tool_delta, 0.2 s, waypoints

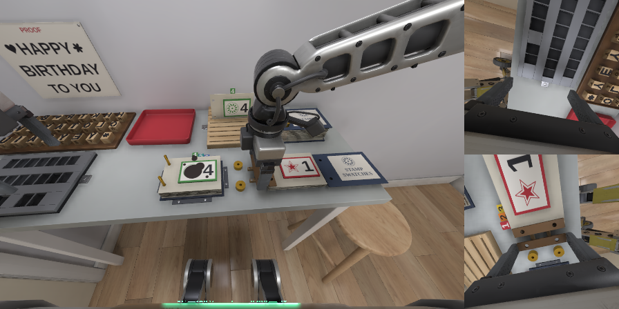R 61 303 227, 0 100 0, 8 0 -100, 96. L -405 242 194, 0 100 0, -8 0 100, 110. Base. Head 0 49. Camera 342, 0 75 66, 100 0 0

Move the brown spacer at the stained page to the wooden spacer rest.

R500501516500500500514 L501499500500501501501 B500500500 E499500
